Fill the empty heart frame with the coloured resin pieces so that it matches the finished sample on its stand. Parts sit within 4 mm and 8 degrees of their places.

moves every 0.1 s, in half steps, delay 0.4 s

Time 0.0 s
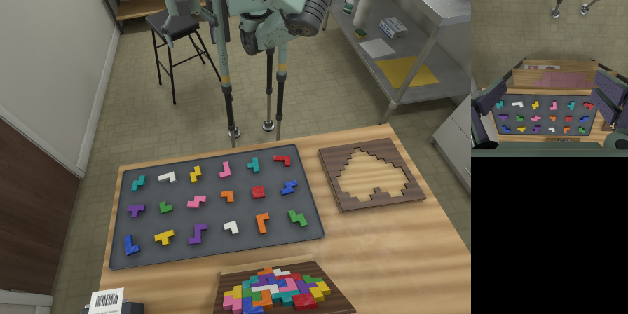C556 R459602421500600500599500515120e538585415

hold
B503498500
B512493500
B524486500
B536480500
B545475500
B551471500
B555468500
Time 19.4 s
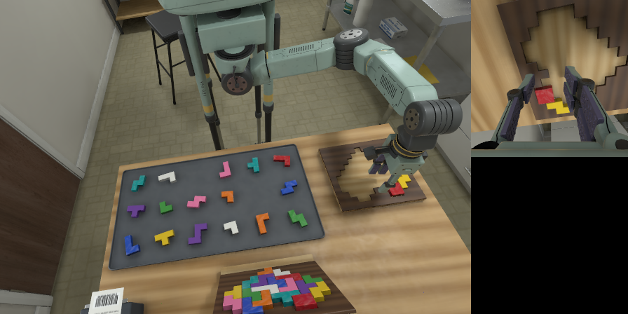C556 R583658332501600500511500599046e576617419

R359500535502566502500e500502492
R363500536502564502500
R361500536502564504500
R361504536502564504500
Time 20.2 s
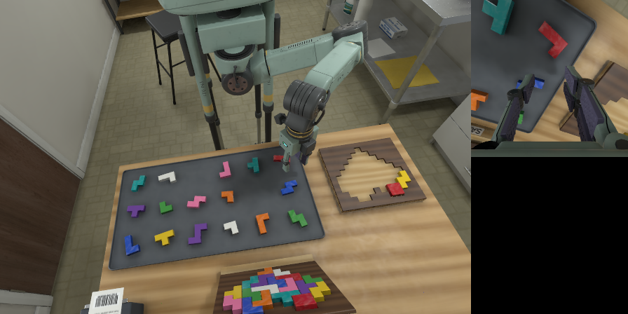C556 R526657348501600500586499551046e575613423

R460520509502518502500
R484514503
R494510500500502502500
hold
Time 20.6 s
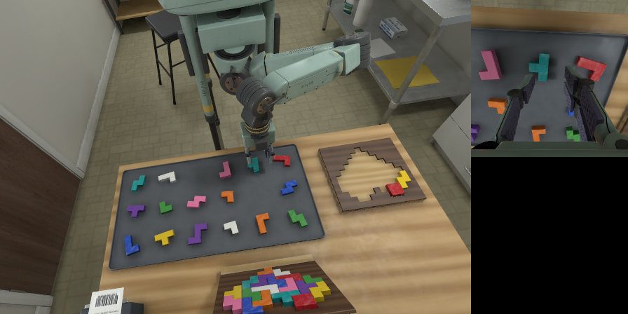C556 R501660355501600500599499513046e573613410

R500502500
hold
hold
R500512500
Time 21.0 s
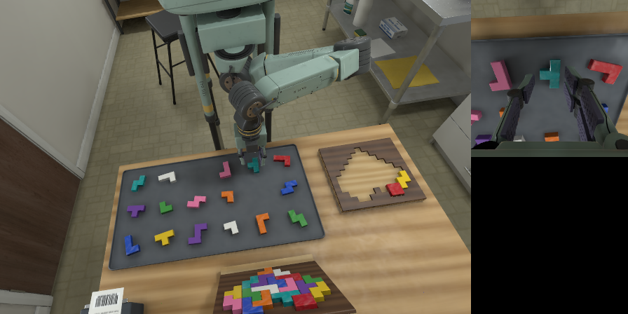C556 R498663355501600500600499508046e572614405

R502524500
R502528500
R500524500500502500480
R500514500
hold
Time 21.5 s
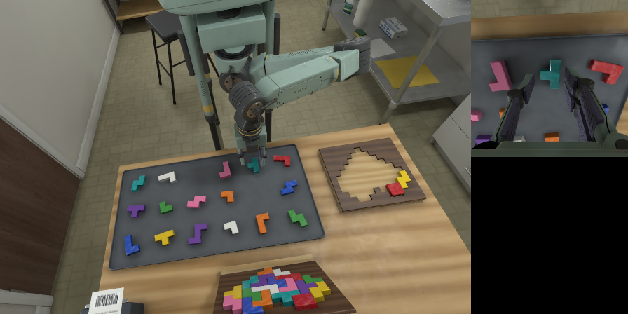C556 R498663355500600500600500508046e572614405

hold
hold
hold
R500498500
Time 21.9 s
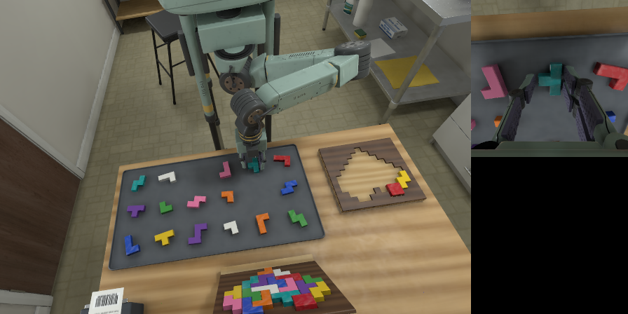C556 R498668355500600500600500507039e573617405

R500488500
R502476500500498500500
R510468498500494500500
R524464493500486500500
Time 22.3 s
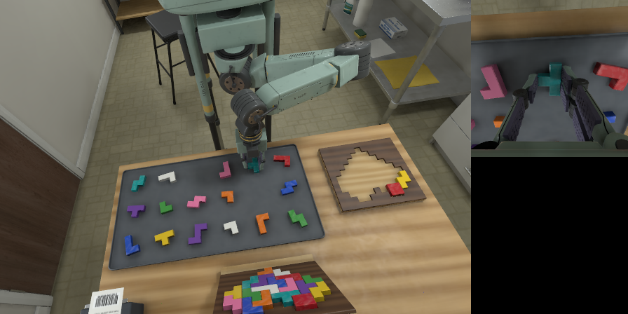C556 R498668355500600500600500507035e573617405

R561464484500468500500
R599464475500450500500e510488570
R631472470500436500500e509492580
R641482467500430500500e506494570
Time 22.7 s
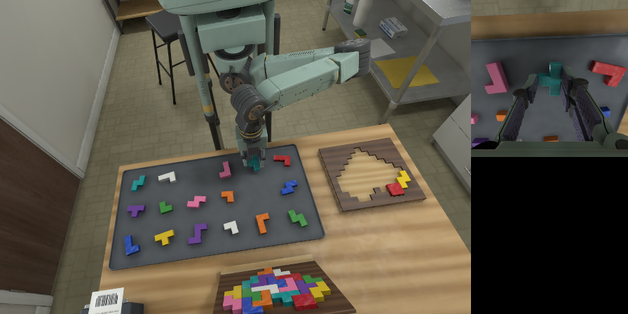C556 R499664355500600500600500509034e573615406

R647492465500426498500e502494554
R651498463500424498500e499492538
R649502463500424498500e497490522
R651502463500424498500
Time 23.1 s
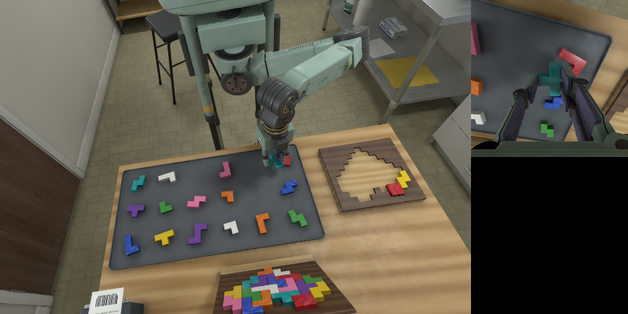C556 R518657350499600500591501541034e575613419

R651504465500424496500
R647508465498426496500
R639514464498430496500
R615518470498442498500
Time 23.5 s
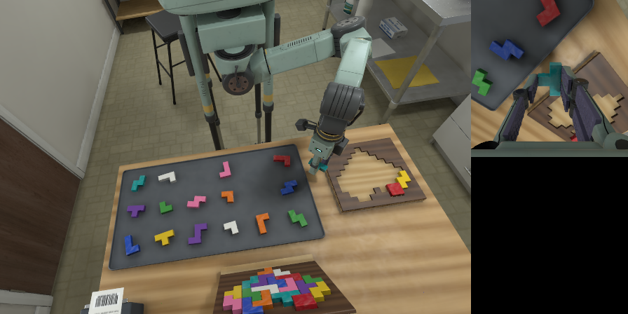C556 R549656343499600501557500582034e575612427

R577520480500460496500
R542518489500478496500
R516514493
R504510496
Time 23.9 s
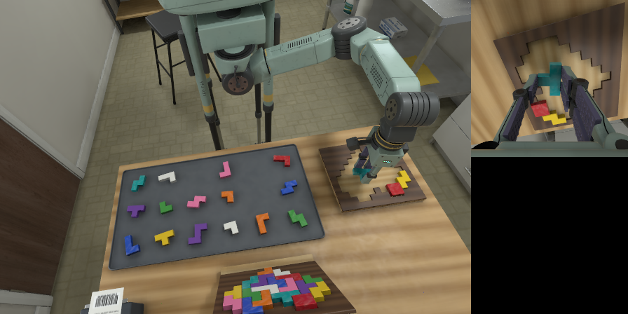C556 R580657335498600500506500600034e575612424

R498506498500500500500
hold
hold
R500500500
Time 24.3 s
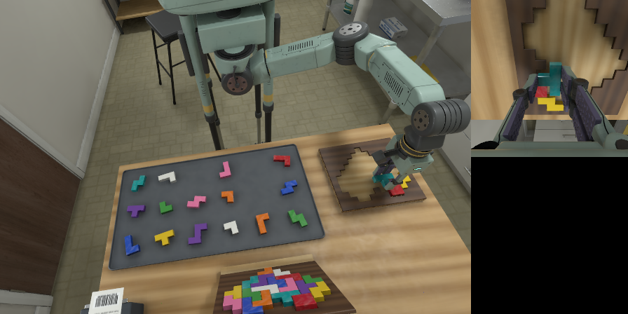C556 R591661333500600500487500599034e575614420

hold
R504502496
R506506494
R504510496
R502510500
R500510500
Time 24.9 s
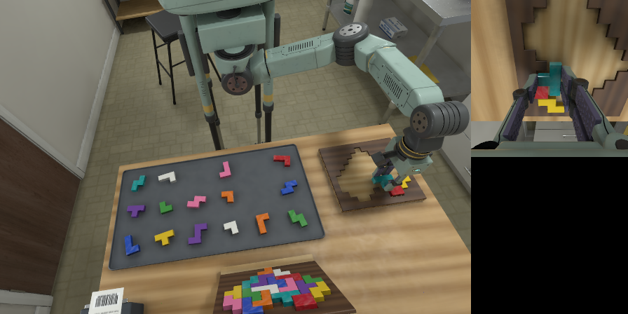C556 R591661333500600500487500599034e575614420

R500512500
R500514500
R500512500
R500510500
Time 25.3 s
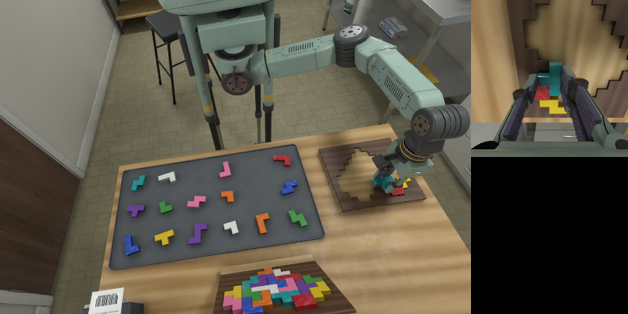C556 R592663332500600500487500599034e575615419

hold
hold
hold
R500500500500500500510
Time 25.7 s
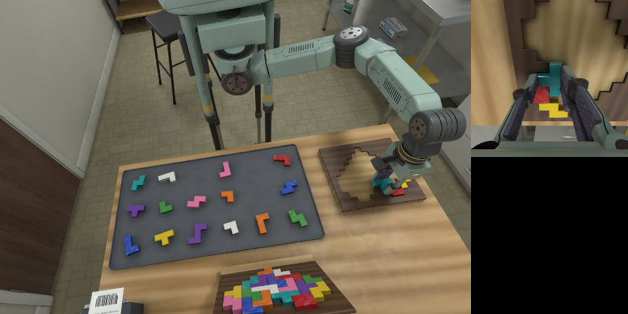C556 R592666332500600500487500599034e575616420

R500500500500500500505
hold
hold
R500498500
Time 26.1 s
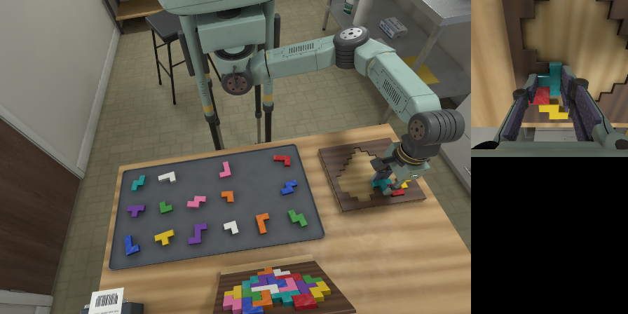C556 R592666332500600500487500599034e575616420

R500490500
R496480500
R486472500
R466470499500502500488
R428470496
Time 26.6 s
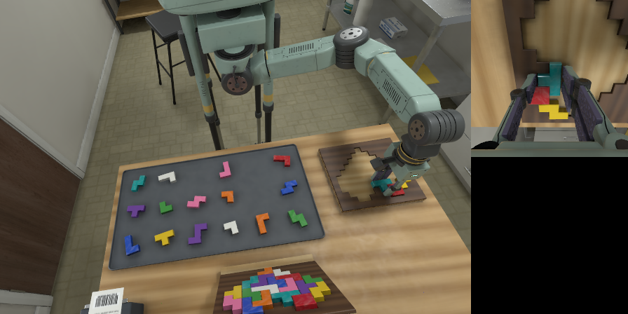C556 R592666332500600500487500599040e575616420

R390472492500502500500
R362480490500502500500
R350488489
R342494489500502502500
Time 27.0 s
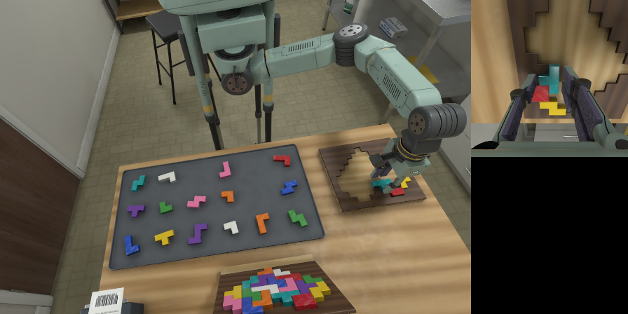C556 R589661332500600500487500599039e575614420

R346498489500504502500
R342500489e480472449
R340500489e482494429
R344500489500502502500e481508417
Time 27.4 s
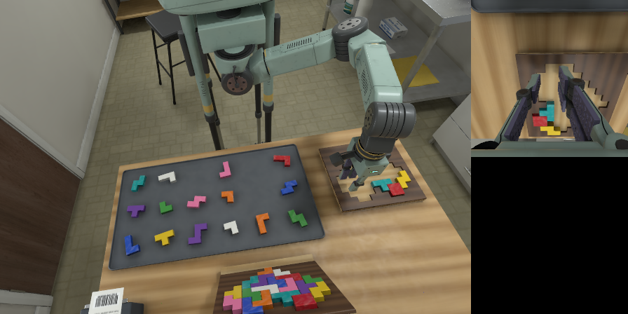C556 R561657330501600500489500599028e573609419

R344500489
R342500489500504502500e461506397
R342500489e452508390
R342502489500502502500e435496392
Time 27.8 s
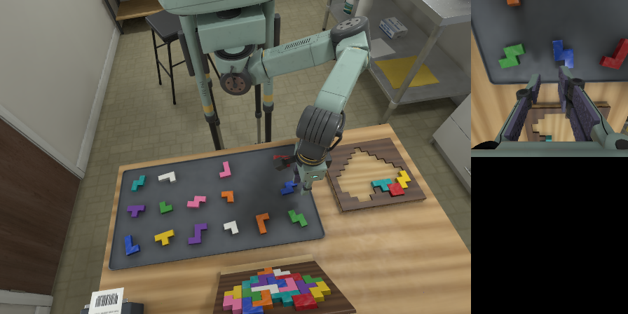C556 R529656328501600500490500600028e569605408

R340500489500502502500e421496391
R342498489500504502500e412508389
R342500489e401506397
R342500489500502502500e389494410
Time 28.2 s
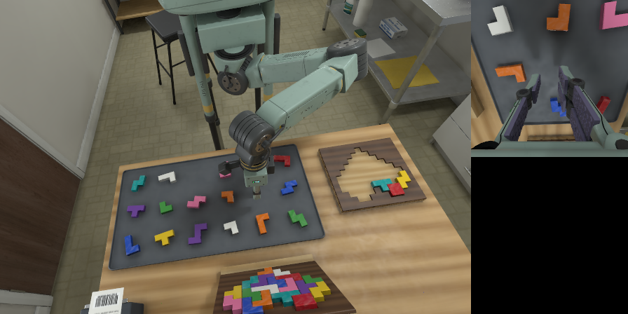C556 R496656326501600500492500600028e561606387

R342502489
R344504489498502502500
R348508487498504502500e372520434
R358514489e376536442
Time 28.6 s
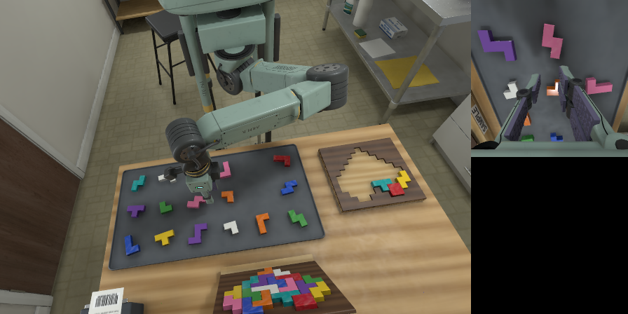C556 R463656324501600500494500600028e543605365

R384522490e395530461
R424522494
R462518495
R488516496
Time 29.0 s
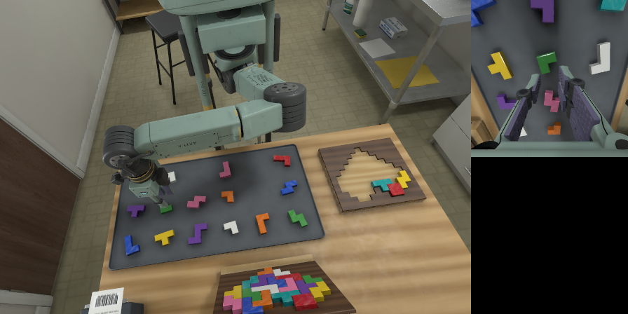C556 R430657322501600500496500600028e515605349

R498510496
R500506498
hold
hold
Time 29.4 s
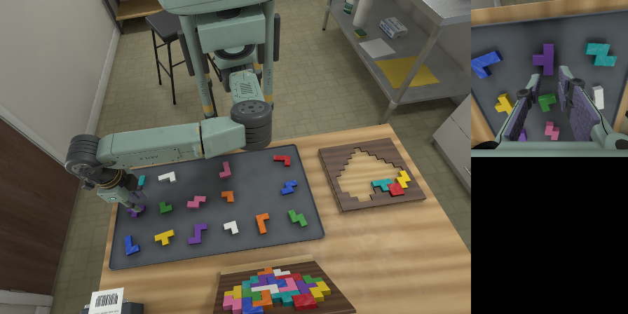C556 R413661321501600500497500600028e499609344

hold
R500512500500502500500
R498522500
R500528500
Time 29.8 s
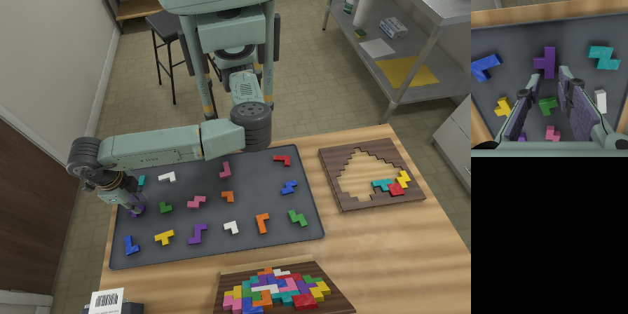C556 R412663321500600500497500600028e499610344

R500524500500502500482
R500514500
R500504500500500500500
R500500500
hold
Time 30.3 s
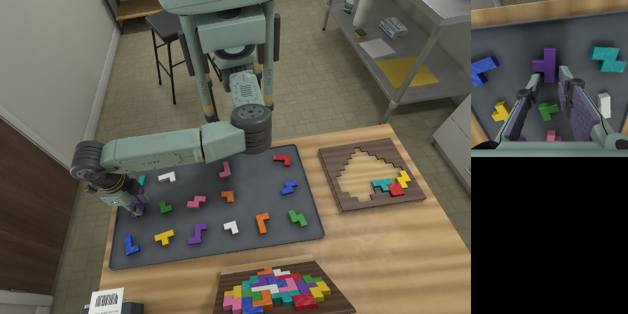C556 R412667321500600500497500600028e500612343

hold
hold
hold
R500498500
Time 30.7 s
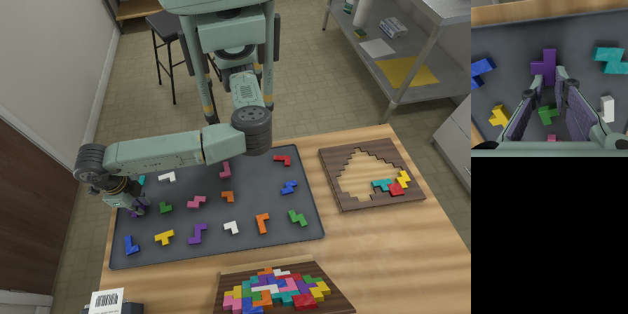C556 R412668321500600500498500600017e500613343

R500488500
R502476500
R510466502500498500500
R526464503500492500500
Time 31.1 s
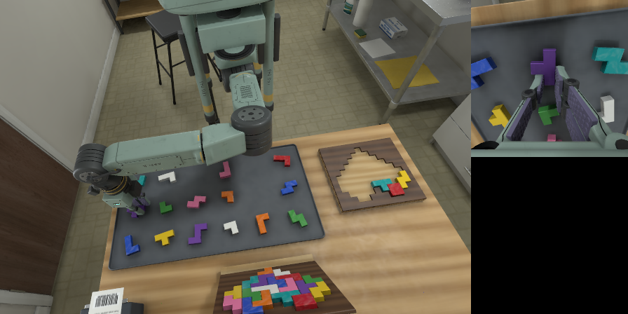C556 R412668321500600500498500600017e500613343

R562462508500484500500
R598466513502476500500
R626472516502468500500
R643482519502462500500
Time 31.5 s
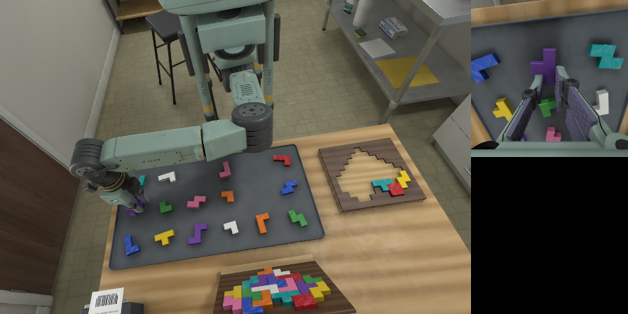C556 R414663321500600500497500600017e500611344

R647492521502462498500
R651498521502460498500
R647500519502462498500
R649500521502460498500
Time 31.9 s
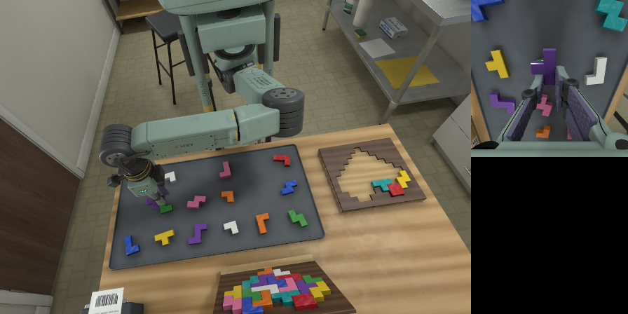C556 R435657324499600500478500597017e518606350

R647500521502462498500
R649500519500462498500
R649500519500460500500
R649500521502460500500
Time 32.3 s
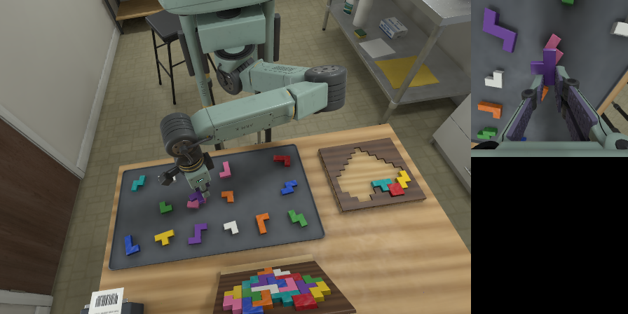C556 R467656328499600500451500587017e544605366

R649502521502462498500
R651502519500462498500e543522603
R647500519500462498500e531522593
R649500519500460498500
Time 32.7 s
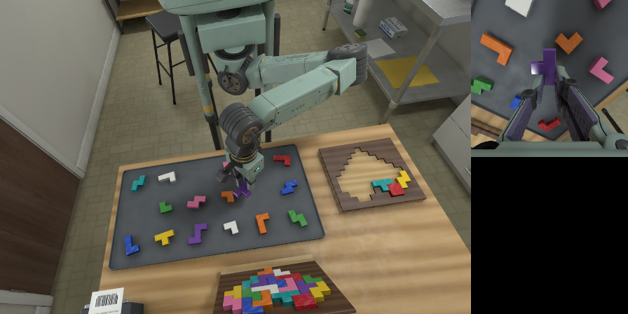C556 R498656332499600500428500570017e563608389

R649500521502460498500
R647500519500462498500
R651500519500462498500
R649502521500462498500
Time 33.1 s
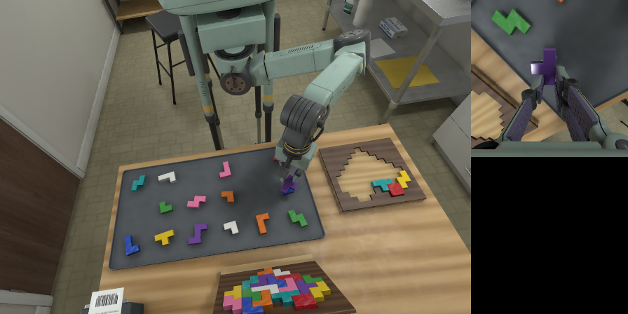C556 R529656336499600500412500547017e573612411

R649504521500462498500
R647508519500462498500
R637514518500464498500
R620518516500468498500
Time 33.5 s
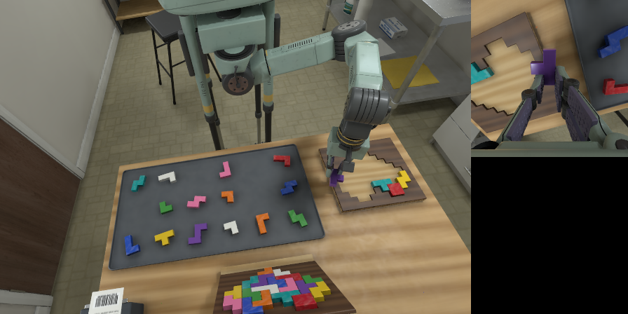C556 R560656340499600500402499521017e575615426

R582518511500478498500
R546518503500488498500
R518514499
R504510498
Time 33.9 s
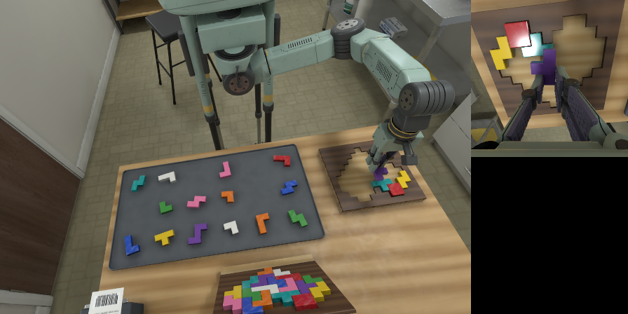C556 R590658344499600500400499495017e576616431

R500506500
hold
hold
hold
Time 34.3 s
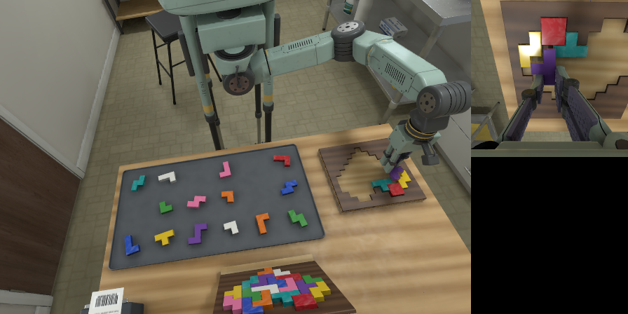C556 R599661345500600500401500486017e576618430

R500502498
R504504496
R506508496
R504510498
R500512500
R498510500
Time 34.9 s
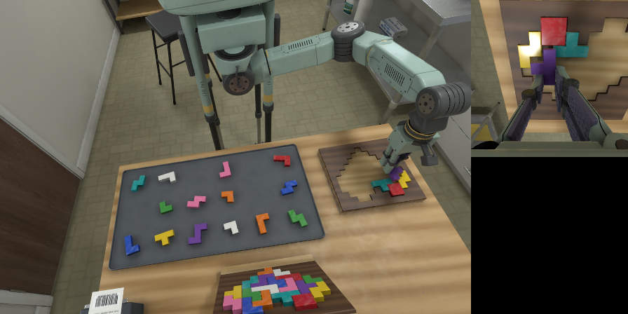C556 R598662345500600500401500487017e576618430

R500510500
R502512500
R500512500
R500508500
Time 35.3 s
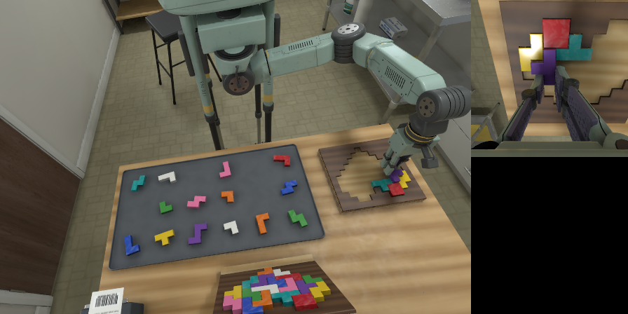C556 R599664344500600500401500487017e577619430

R500504500
hold
hold
R500500500500502500510
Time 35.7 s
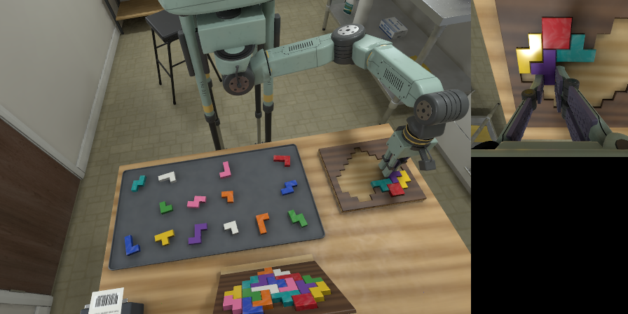C556 R599666344500600500401500487017e577621430

R500500500500502500505
R500500500500500500500
hold
R500498500
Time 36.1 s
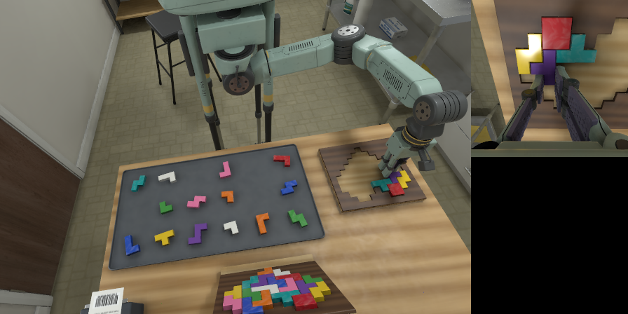C556 R599666344500600500401500487017e577621430

R500490500
R498480500
R488474498
R472470497500498500506
